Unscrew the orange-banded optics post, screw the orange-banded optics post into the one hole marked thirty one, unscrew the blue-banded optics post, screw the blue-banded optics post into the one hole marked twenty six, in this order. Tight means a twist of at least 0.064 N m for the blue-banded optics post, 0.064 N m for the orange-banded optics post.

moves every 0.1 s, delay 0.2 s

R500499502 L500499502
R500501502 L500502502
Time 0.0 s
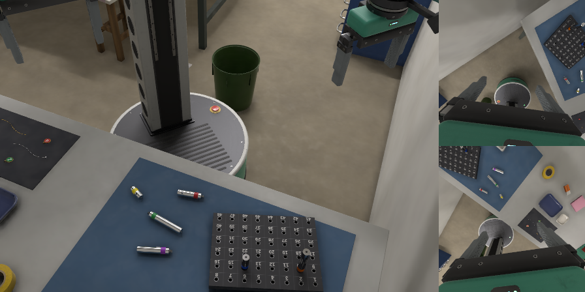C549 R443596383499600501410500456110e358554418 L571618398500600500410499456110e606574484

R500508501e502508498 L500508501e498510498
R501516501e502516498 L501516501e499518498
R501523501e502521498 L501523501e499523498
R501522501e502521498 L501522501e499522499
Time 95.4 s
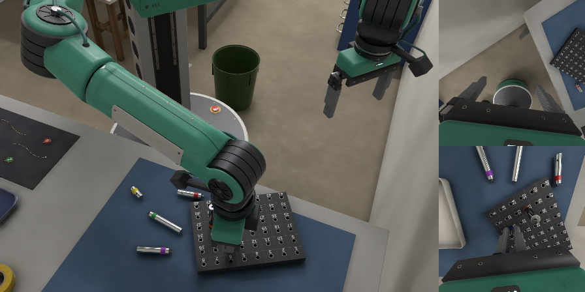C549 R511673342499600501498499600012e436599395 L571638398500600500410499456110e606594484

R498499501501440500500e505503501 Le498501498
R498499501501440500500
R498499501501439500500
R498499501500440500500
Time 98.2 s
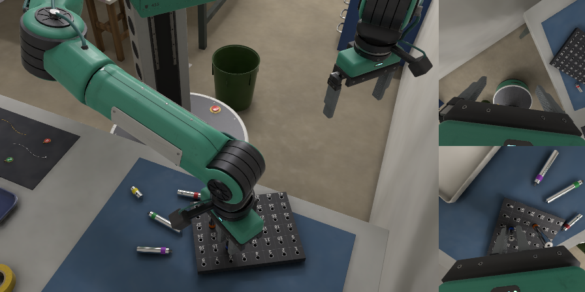C549 R510673342499600501458498591020e436600395 L571638398500600500410499456110e606593484

R499499501499560500500
R499499501499559500500
R499499501500559500500e507498501
R500499501500559500500
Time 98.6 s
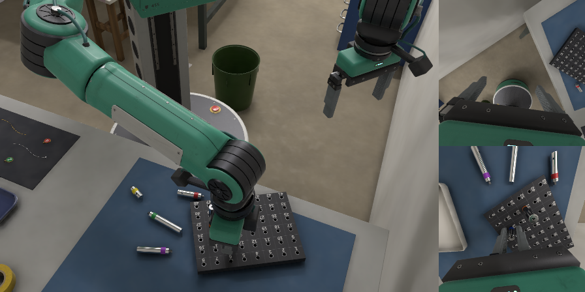C549 R510672342499600501545499589020e436599395 L571638398500600500410499456110e606593484

R500499501499560500500
R499499501500561500500
R499498501500560500500
R499498501500559500500
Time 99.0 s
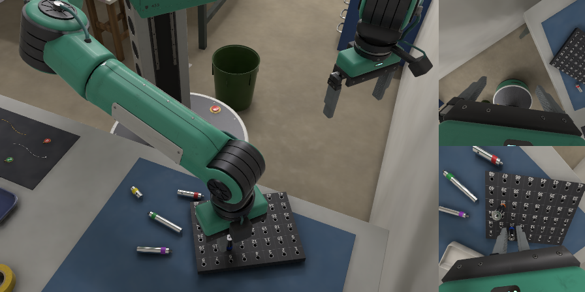C549 R510673342500600502598500520020e436597395 L571638398500600500410499456110e606593484

R500499501500559500500e508496502
R499499501500560501500
R500498501500560501500
R499498501499560500500
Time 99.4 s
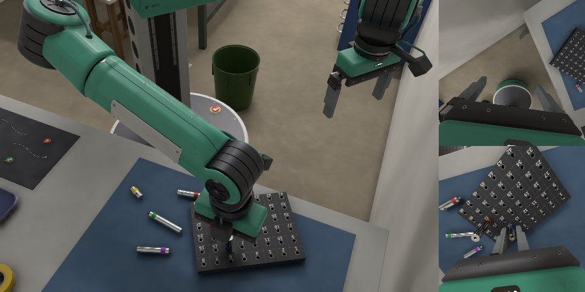C549 R510673342500600502577501437020e437594396 L571638398500600500410499456110e606594484

R499499501499556500480
R499499502500536500500
hold
hold
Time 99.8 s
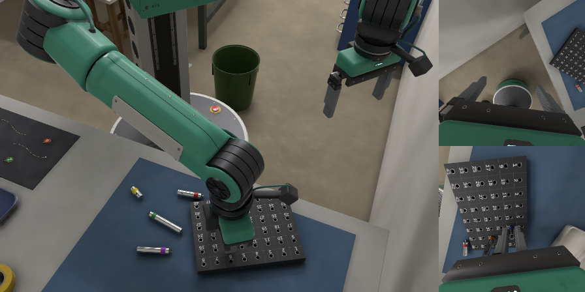C549 R510672342500600501514501401012e438592396 L571638398500600500410499456110e606594484

R500499502500496500500
R500499502500475500500
R500499502501452500500
R500499502501442500500
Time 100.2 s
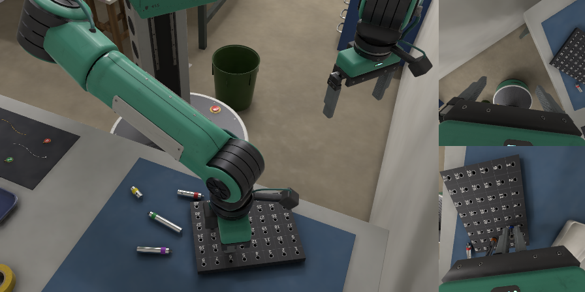C549 R510672342500600501519501402012e438592396 L571638398500600500410499456110e606594484

R499499502500440500500
R499499502500440500500
R499499502501439500500
R499499502501440500500
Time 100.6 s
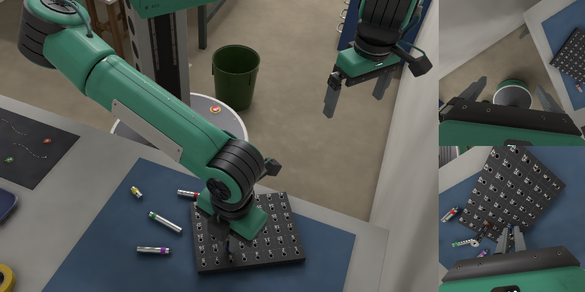C549 R510672341499600501591501459012e437595395 L571638398500600500410499456110e606594484

R499499502501440500500e505506501
R499499503501439500500
R499499503501440500500
R498499502501439500500
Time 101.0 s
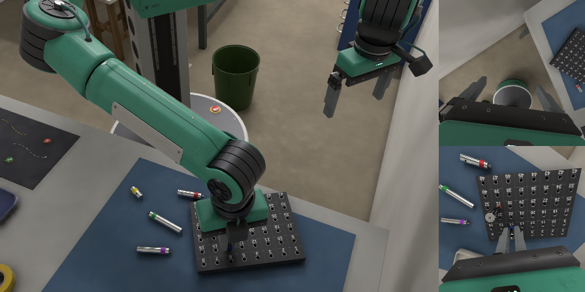C549 R511672341499600501589500546012e437597395 L571638398500600500410499456110e606593484

R498499502501440500500
R498499502501439500500
R498499502501440500500
R498499502501440500500
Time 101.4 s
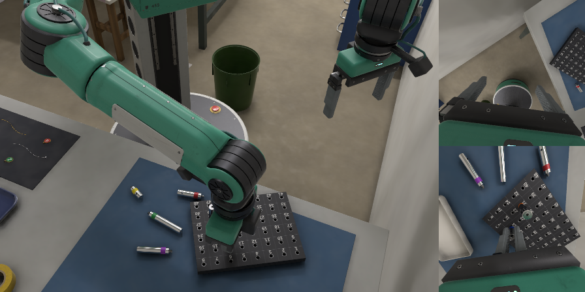C549 R511672342499600501520499598012e436599395 L571638398500600500410499456110e606594484

R498499502501440500500
R498499501501439500500
R498499501500440500500e505504500
R498499501500441500500
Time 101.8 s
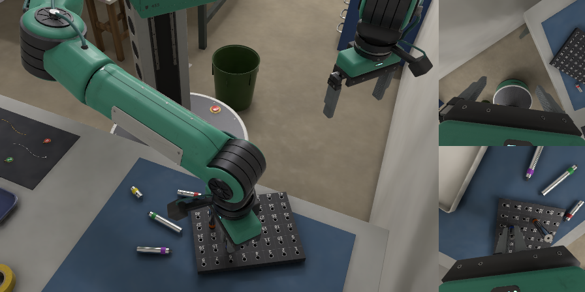C549 R511672342499600501434499576012e435601395 L571638398500600500410499456110e606593484

R498499501501440500500
R498499501500440500500
R498499501500441500500
R498499501500441500500
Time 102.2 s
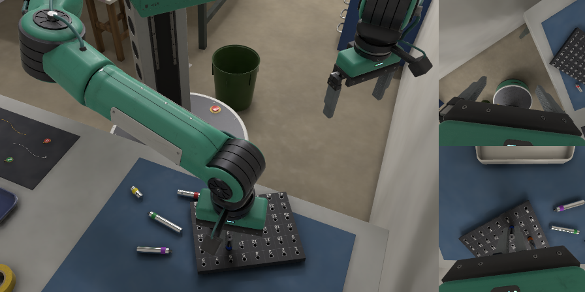C549 R511672342500600500400500496012e434601395 L571638398500600500410499456110e606593484

R499499501500445500500
R499499501500465501500
hold
R499500501500498500500
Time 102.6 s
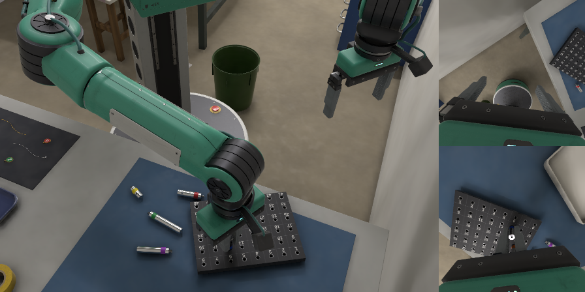C549 R510672342500600500429500430012e434603395 L571638398500600500410499456110e606593484

hold
hold
R499500501500501500510
R499500501500500500508
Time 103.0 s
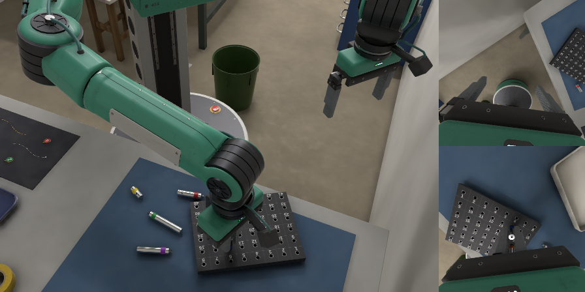C549 R510672342500600501430500428012e434603394 L571638398500600500410499456110e606593484

R499499501
hold
R500498501500505500500
R500499501500525500500
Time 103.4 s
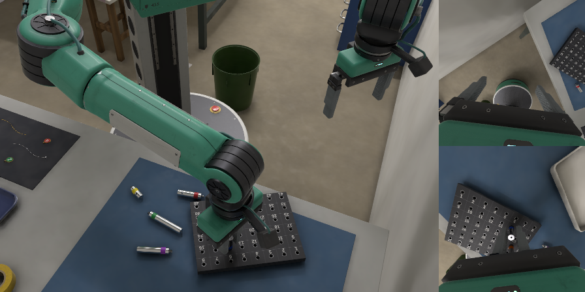C549 R510672342500600501430500428020e434603394 L571638398500600500410499456110e606593484

R499499501500547500500e507498501 Le498500498
R499499502500558500500 Le498506497
R499498501500560500500
R500498501500560500500
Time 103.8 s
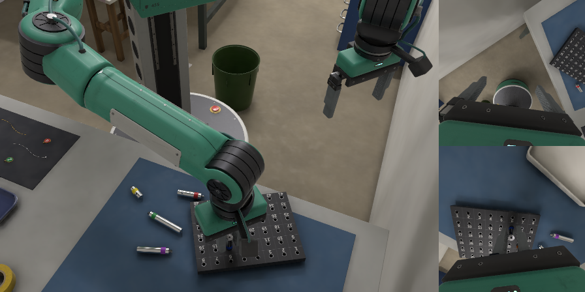C549 R510672342499600501402500479020e435601395 L571638398500600500410499456110e606594484

R500499501500560501500
R499499502500559501500
R499499502499559500500
R499499501499560500500
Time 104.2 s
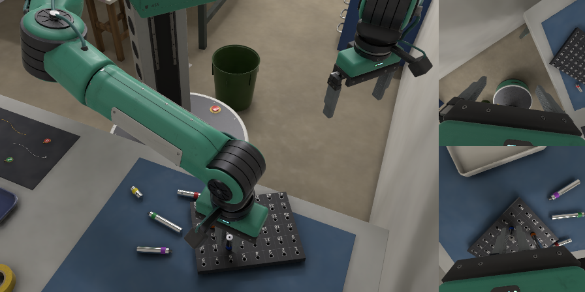C549 R510672342499600502423498563020e436601395 L571638398500600500410499456110e606594484

R500498501500560500500e507497502
R500498501500560500500
R500498501499560500500
R499499502499559500500
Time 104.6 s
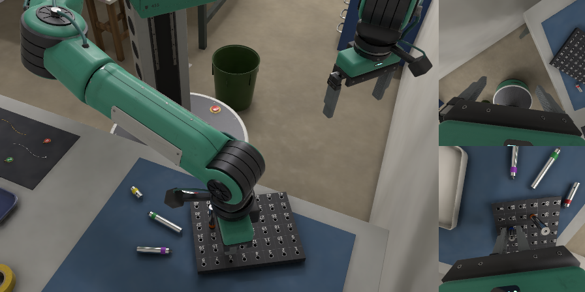C549 R510672342499600502502498600020e436599395 L571638398500600500410499456110e606595484

R499499502500561500500
R499499501500560500500
R500499500500559500500
R500499501500559500500
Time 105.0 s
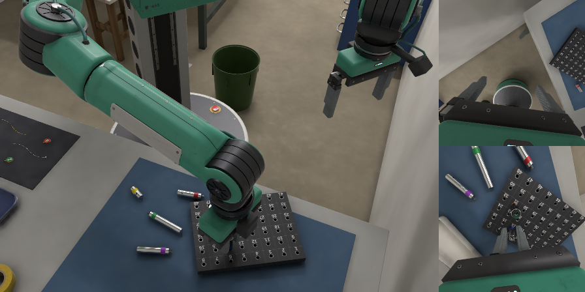C549 R510672342500600502579499561020e436598395 L571638398500600500410499456110e606595484

R500499501500559501500e507497503
R499498501499560501500
R499498501499561500500
R499499501500561500500
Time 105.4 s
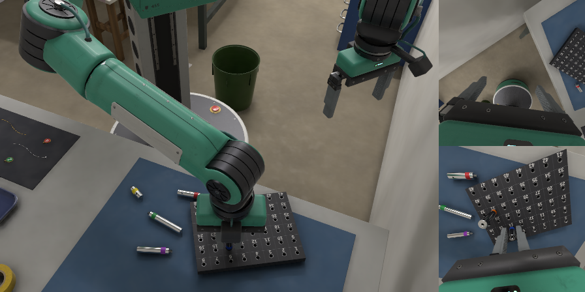C549 R511672342500600501597501477020e437595395 L571638398500600500410499456110e606595484

R499499501500559500500
R499499501500559500500
R499498501500555500480e507496502
R500498501500534500500
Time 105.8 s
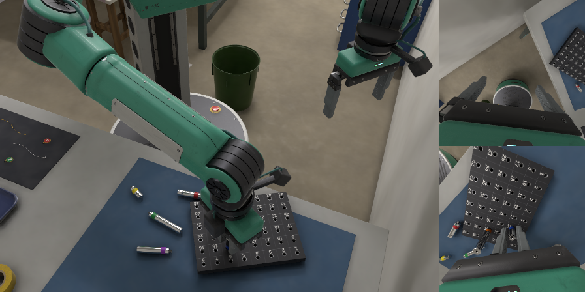C549 R510672342500600501542501409020e437594395 L571638398500600500410499456110e606595484

R500498502500513500500
hold
R500498501500496500500
R500498501500475500500
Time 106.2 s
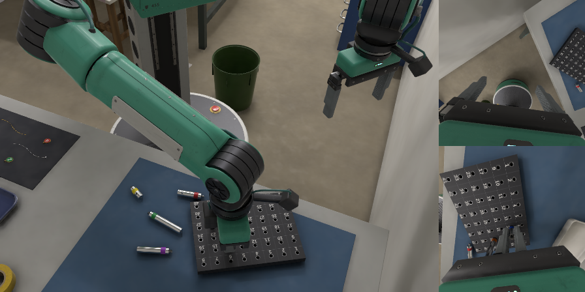C549 R510672342500600501512501401012e438592396 L571638398500600500410499456110e606594484

R500498502500452500500
R500498502500442500500
R500498502500441500500
R499498502500439500500
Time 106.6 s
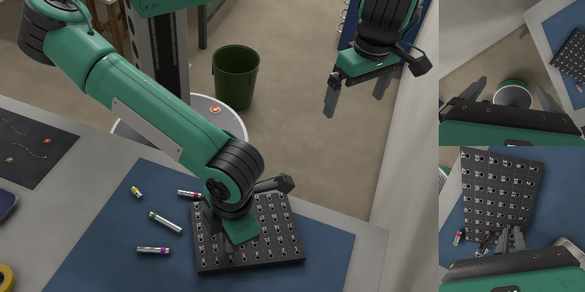C549 R510672342500600501564501423012e437594395 L571638398500600500410500456110e606594484

R499498502500440500500
R499498502500440500500
R499499503501439500500
R499499503501439500500
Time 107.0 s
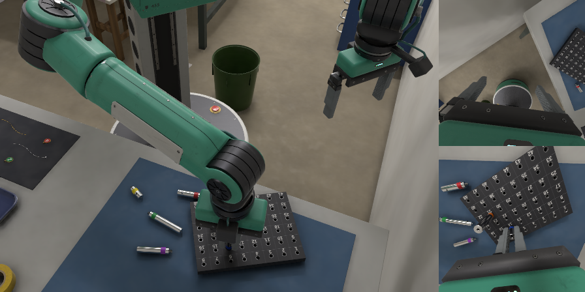C549 R511672341500600501600500502012e436596395 L571638398500600500410499456110e606594484

R499499503501439500500e505506501
R498499503501440500500
R498499502501440500500
R498499502501439500500
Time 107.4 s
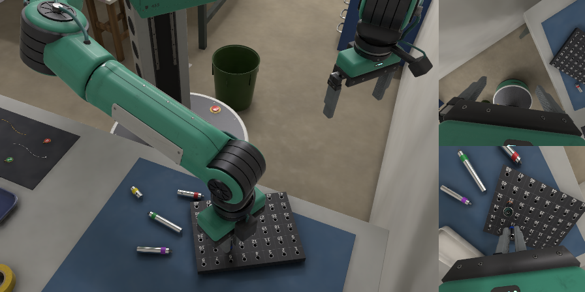C549 R511672342499600501560499580012e436598395 L571638398500600500410499456110e606594484

R498499502500440500500
R498499502501441500500
R498499502501441500500
R498499501500440500500
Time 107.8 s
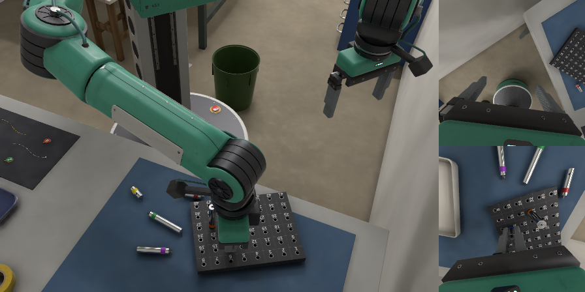C549 R511672342499600501475499597012e436600395 L571638398500600500410499456110e606594484

R498499501501440500500
R498499501501440500500e505503501 Le498500498
R498499501500441500500
R498499501500440500500
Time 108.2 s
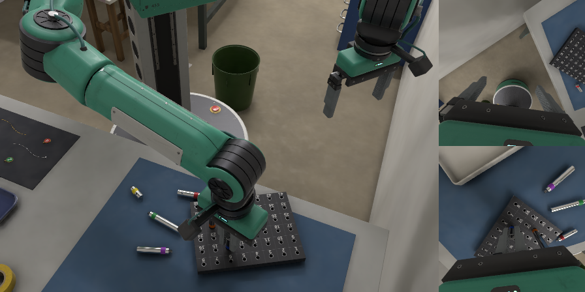C549 R511672342499600501409499541012e435601395 L571638398500600500410499456110e606594484

R498499501500440500500
R498499501500441500500
R499499501500444500500
R499499501500464501500
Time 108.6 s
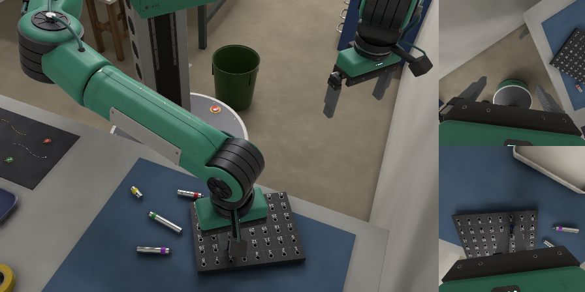C549 R510672342500600501411500455012e434602395 L571638398500600500410499456110e606594484

hold
R499499501500498500500
hold
hold
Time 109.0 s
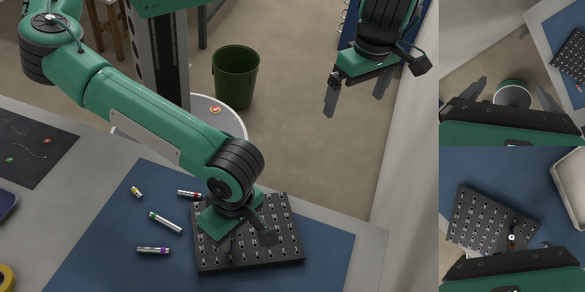C549 R510672342500600501430500429012e434603394 L571638398500600500410499456110e606594484

R499499501500500500510
R499499501500500500508
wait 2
R500499501500504500500
R500499501500525500500
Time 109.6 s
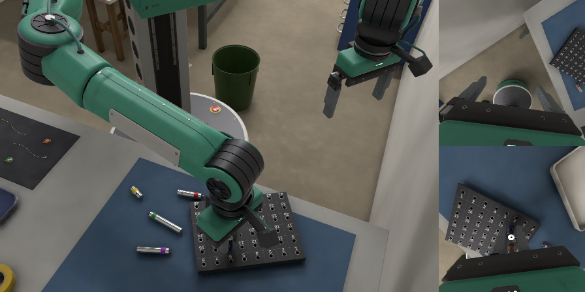C549 R510672342500600501430500429020e434603394 L571638398500600500410499456110e606594484

R499499501500548500500
R499498501500557500500e507497501 Le498501497
R499498501500560500500
R500498502500560500500
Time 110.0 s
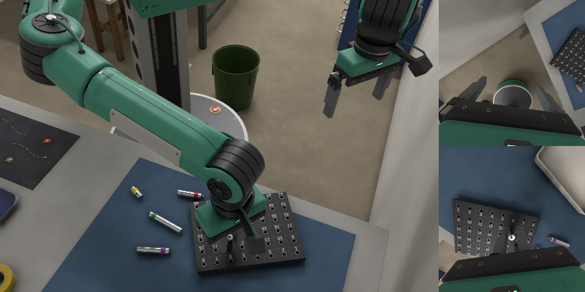C549 R510672342499600501405500469020e435602395 L571638398500600500410499456110e606594484

R499500502500560501500
R499499501500560501500
R500499501499560500500
R500499502499559500500
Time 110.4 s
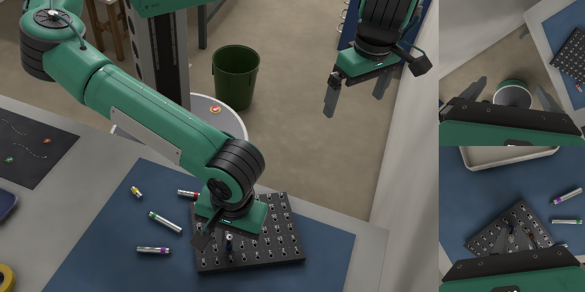C549 R510672342499600501416498555020e436601395 L571638398500600500410499456110e606594484

R499499502500560500500
R499498501500560500500e507497501
R500499501499559500500
R500498501499560500500
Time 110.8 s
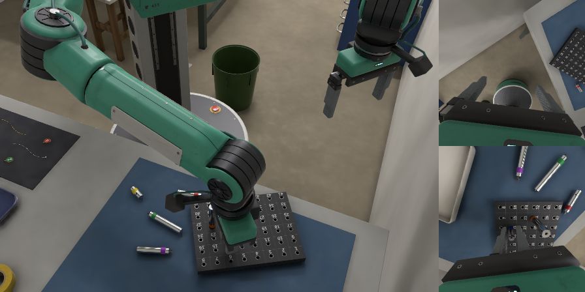C549 R510672342499600502490498600020e436599395 L571638398500600500410499456110e606594484

R499499502500560500500
R499499501500560500500
R500499501500560500500
R500499501499560500500
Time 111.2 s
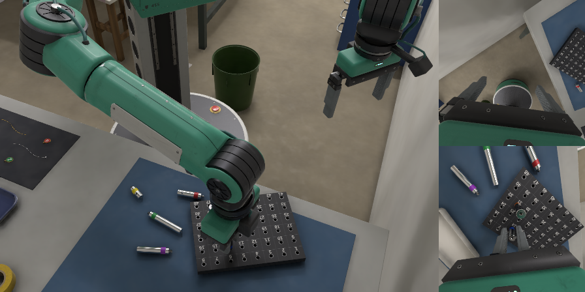C549 R510672342500600502572499570020e436598395 L571638398500600500410499456110e606594484

R500499501500560501500e507497503
R499498501500559500500
R499498501500559500500
R498499501500560500500
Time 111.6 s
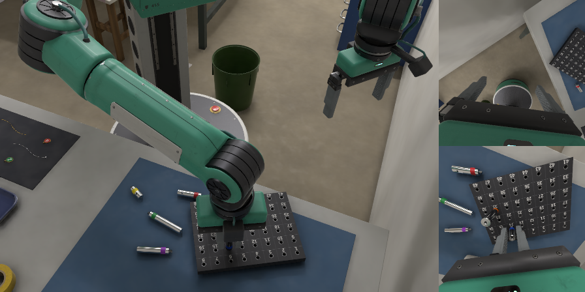C549 R511672342500600502599500488020e437596395 L571638398500600500410500456110e606594484

R499499501500561501500
R500498501500560501500
R500498501500556500480e507497502
R499499501500535500500
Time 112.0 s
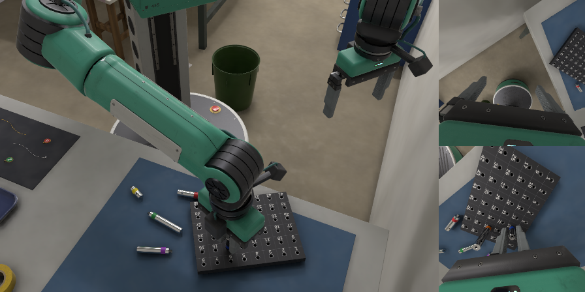C549 R510672342500600501552501415020e437594396 L571638398500600500410499456110e606594484

R499499501500513500500
hold
R499499501500496500500
R499499501500475500500
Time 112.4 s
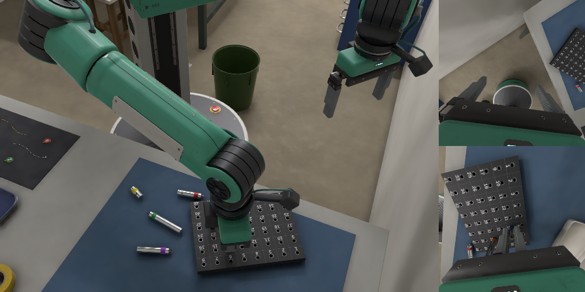C549 R510672342500600501512501401012e438593396 L571638398500600500410499456110e606594484

R499499502500453500500
R499499502500441500500
R499499502500441500500
R499499502500441500500
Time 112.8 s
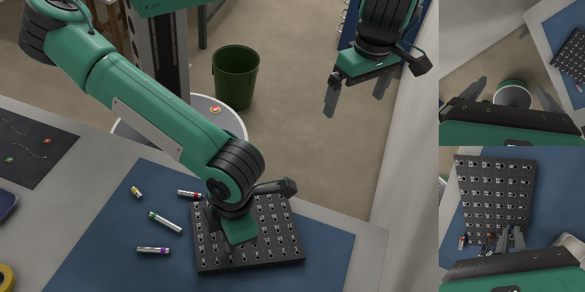C549 R511672342500600501556501417012e437594395 L571638398500600500410499456110e606594484

R499499502500440500500
R499499502500439500500
R499499502501440499500e505506500
R499499502501440500500
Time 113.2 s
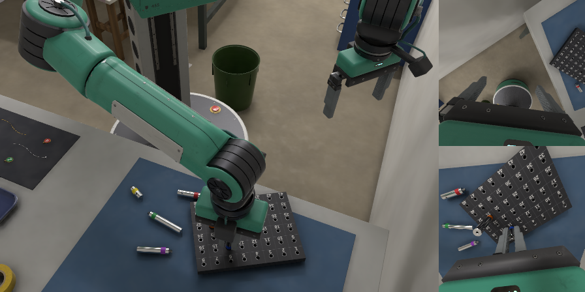C549 R511672342499600501600501492012e436597395 L571638398500600500410499456110e606594484

R499499502500441500500
R499499502500440500500
R499499502501440500500
R498499502501440500500
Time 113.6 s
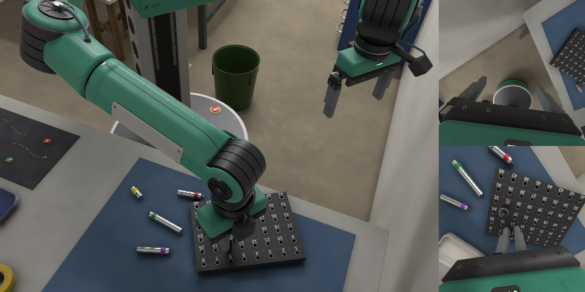C549 R511672342499600501568500573012e436598395 L571638398500600500410499456110e606594484

R498499502501440500500
R498499502501440500500
R499499502501440500500
R499499502501441500500
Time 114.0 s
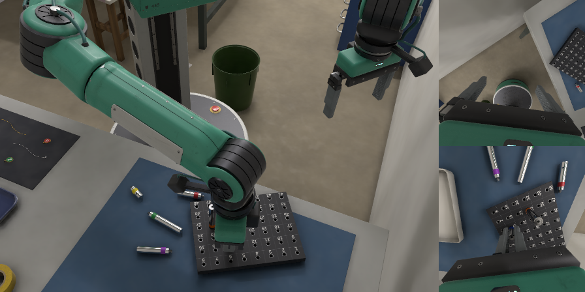C549 R511672342499600501485499599012e435600395 L571638398500600500410499456110e606594484

R499499502501440500500
R498499502501441500500e504503501
R498499502501441500500
R498499502501439500500
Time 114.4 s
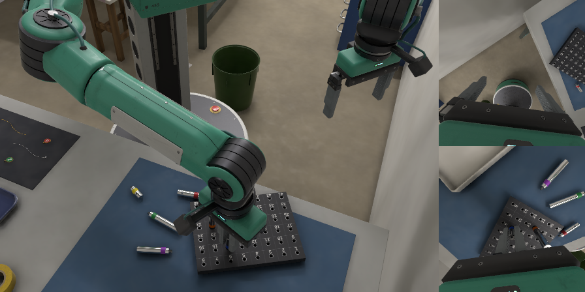C549 R511672342499600500414499551012e435601395 L571638398500600500410499456110e606594484

R498499502501440500500
R498499502501441500500
R499500502500445500500
R499500502500466501500
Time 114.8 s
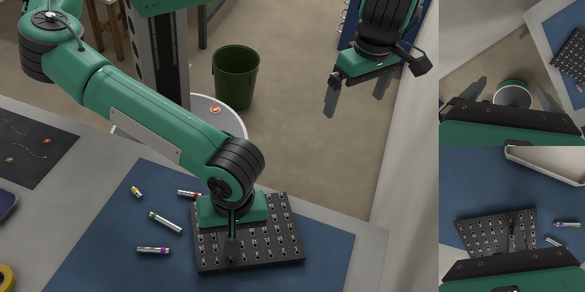C549 R511672342500600500407500464012e434602394 L571638398500600500410499456110e606594484

R499500501500487501500
hold
R498500501500500500500
hold
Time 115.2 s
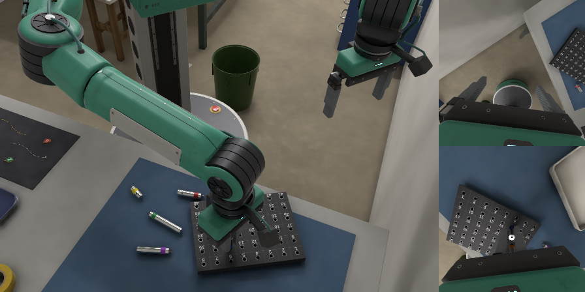C549 R511672342500600500430500429012e434603395 L571638398500600500410499456110e606594484

hold
R499500502500500500510
R499500502500500500508
R499499501
hold
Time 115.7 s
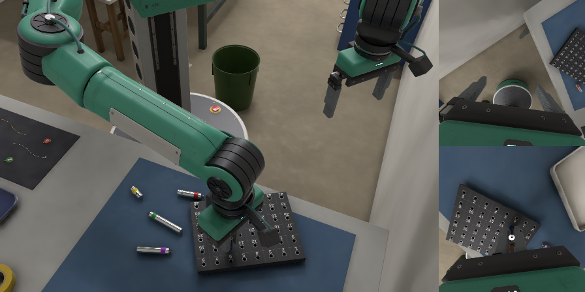C549 R511672342500600501430500428022e434603394 L571638398500600500410499456110e606594484

R499498501500505500500
R499498501500525500500
R499499501500547500500
R500499501500558500500e508498502 Le498500498
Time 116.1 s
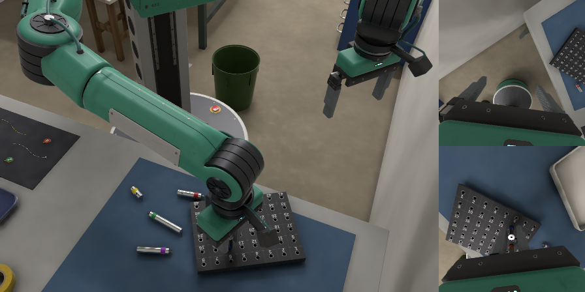C549 R510672342500600501428500430020e434603394 L571638398500600500410499456110e606594484

R500499501500560500500
R499498501500560500500
R499499501500560500500
R499499501500560500500
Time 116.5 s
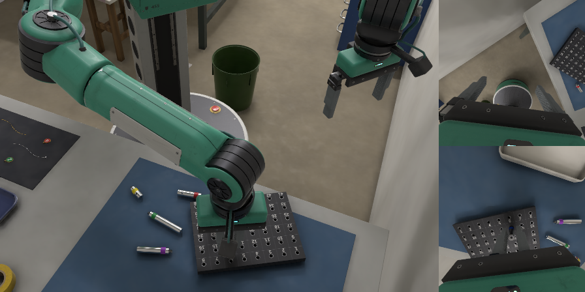C549 R510672342499600501401499513020e435601395 L571638398500600500410499456110e606594484

R500499502500559500500
R500498502500560500500
R500498501500561501500e508497502
R499499501499561501500 Le498502497
